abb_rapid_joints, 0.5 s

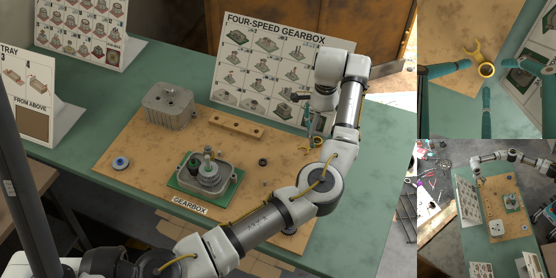R joints 117 64 -90 49 -93 100 -166, 650 -605 44, 0 0 -100, 86 -50 0, 60, tips 0 -37 200, 31 18 199, -31 18 199. Torso joints 144. Base. Camera -278 -378 1157, 64 7 -77, 3 -100 -7
MoveAbsJ [117.2,64.3,-90.1,48.6,-93.3,99.6,-165.9], vmax, fine, tool0;
g_MoveTo 59.7;
Set_thumb [0.0,-36.7,199.8];
Set_index [31.3,18.1,199.4];
Set_middle [-31.2,17.8,199.5];
Set_torso [144.1];
Set_base [0.0,0.0,0.0];

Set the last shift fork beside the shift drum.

MoveAbsJ [115.4,64.8,-90.0,49.4,-92.8,97.8,-165.4], vmax, fine, tool0;
g_MoveTo 59.5;
Set_thumb [0.0,-35.2,199.8];
Set_index [30.5,17.6,199.4];
Set_middle [-31.2,17.5,199.7];
